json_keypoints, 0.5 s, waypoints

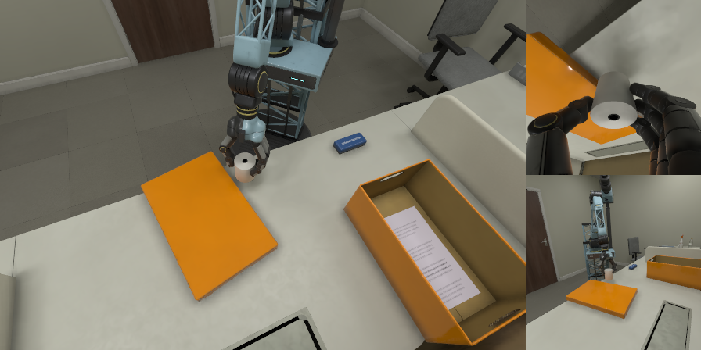R 597 103 112, 31 6 -95, -19 98 0, 65, tips 0 -45 175, 30 35 177, 0 44 178, -30 33 177. Camera 1024 318 793, -51 -18 -84, -36 93 2
{"arm": {"points": [559.8, 95.5, 225.7, 605.1, 60.7, 112.0, 589.1, 144.5, 111.9], "thumb": [0.0, -44.5, 175.5], "index": [30.3, 35.1, 177.4], "middle": [0.0, 44.1, 178.2], "ring": [-30.3, 33.4, 177.1]}}

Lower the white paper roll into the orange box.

{"arm": {"points": [561.4, 122.4, 373.4, 606.5, 96.0, 259.7, 591.0, 164.8, 259.5], "thumb": [0.0, -30.7, 172.6], "index": [30.3, 30.0, 176.5], "middle": [0.0, 30.5, 176.1], "ring": [-30.3, 29.6, 176.2]}}
